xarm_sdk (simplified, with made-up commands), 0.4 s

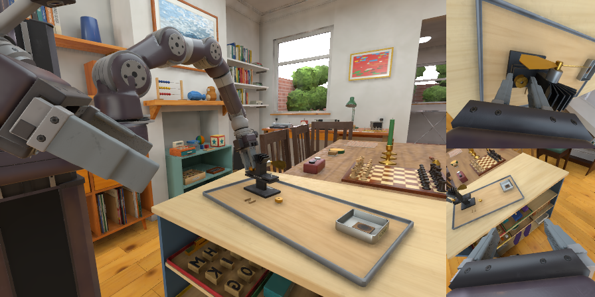R 371 53 277, 36 70 -62, 88 -47 -3, 94. L 127 642 98, 36 -9 -93, 91 -19 37, 33. Base. Camera 586 -56 326, -65 74 -18, 76 65 -3
right.set_servo_cartesian([370.8, 52.6, 277.4, -177.2, -52.0, 59.6])
right.set_gripper_position(850)
left.set_servo_cartesian([127.0, 642.3, 97.6, 158.0, 0.7, 78.1])
left.set_gripper_position(302)
base.move(0.0, 0.0, 0.0)

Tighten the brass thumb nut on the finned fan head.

right.set_servo_cartesian([370.8, 52.7, 277.4, -177.1, -52.0, 59.5])
left.set_servo_cartesian([127.5, 642.0, 97.5, 158.0, 0.9, 77.8])
left.set_gripper_position(239)
base.move(0.0, -0.2, 0.0)
